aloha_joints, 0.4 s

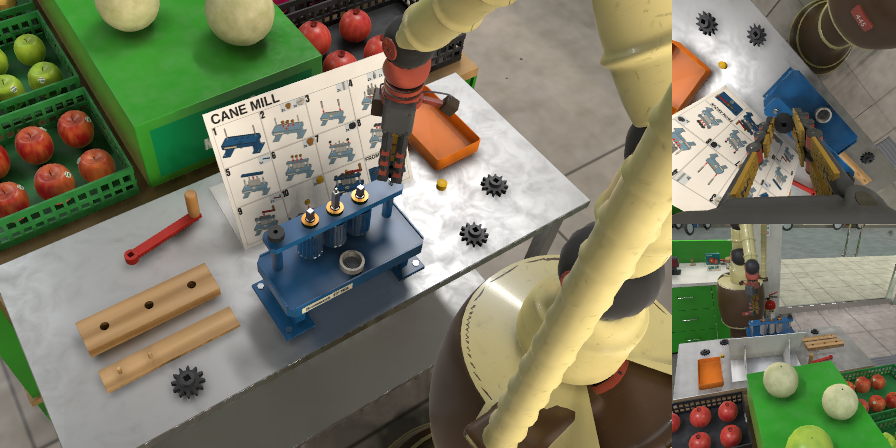R joints 0 0 37 108 1 35 -47, 470 2 268, -1 1 -100, -72 70 1, 29. Torso joints 312. Base. Camera -171 591 1233, 48 -36 -80, -56 -83 3
[0.006, -0.002, 0.641, 1.891, 0.023, 0.616, -0.824, 0.22, 0.312, 0.000, 0.000, 0.000]

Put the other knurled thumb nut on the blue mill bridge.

[0.031, 0.052, 0.666, 1.859, 0.003, 0.563, -0.868, 0.00, 0.312, 0.000, 0.000, 0.000]
